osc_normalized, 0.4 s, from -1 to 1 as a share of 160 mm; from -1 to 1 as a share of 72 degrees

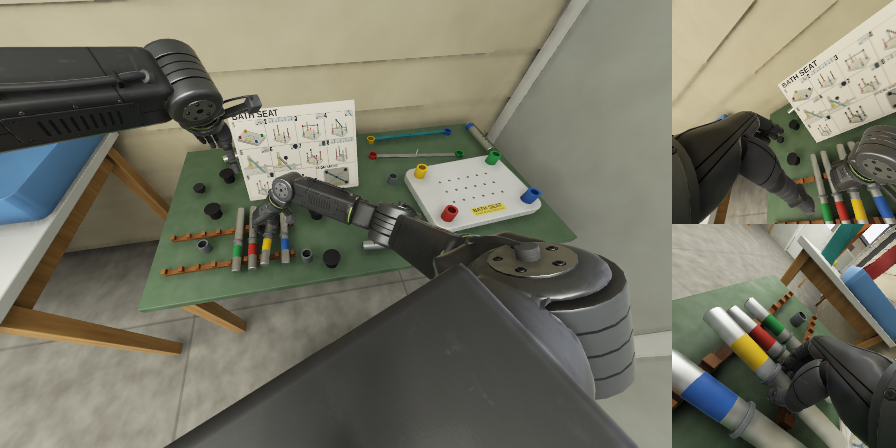R 566 -37 40, 0 0 -100, 33 94 0, 19, tips 14 24 104, 17 55 105, 3 54 105, -10 53 102, -23 51 92. L 568 -30 343, 0 0 -100, -100 0 0, 81, tips 13 10 103, 18 -89 104, 3 -90 105, -11 -90 102, -24 -88 86. Base. Camera 117 -36 652, 49 -28 -82, -49 -87 0

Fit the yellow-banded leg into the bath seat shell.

[0.000, 0.001, 0.243, 0.000, 0.000, 0.000, 0.91, 0.000, 0.000, 0.000, 0.000, 0.000, 0.000, 0.000, 0.000, 0.000, 0.000, 0.000, 0.000, 0.000, 0.000, 0.000, 0.000, 0.000, 0.000, 0.000, 0.000, 0.000, -1.00, 0.000, 0.000, 0.000, 0.000, 0.000, 0.000, 0.000, 0.000, 0.000, 0.000, 0.000, 0.000, 0.000, 0.000, 0.000, 0.000, 0.000, 0.000]
